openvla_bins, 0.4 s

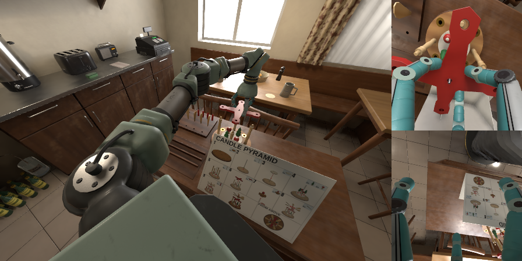R 417 184 206, 0 71 70, -67 -52 53, 142, tips 0 -82 147, 71 41 147, -71 41 147. L 241 -110 687, -1 72 69, 93 -25 27, 49, tips 0 23 143, 35 -14 146, -35 -14 146. Base. Head 48 44. Camera 668, 0 -71 -70

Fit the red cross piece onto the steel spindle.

128 128 128 128 128 128 255 128 128 128 128 128 128 128 128 128 128 150 149 129 128 128 62 128 128 128 128 128 128 128 128 128 128 128 128 128 128
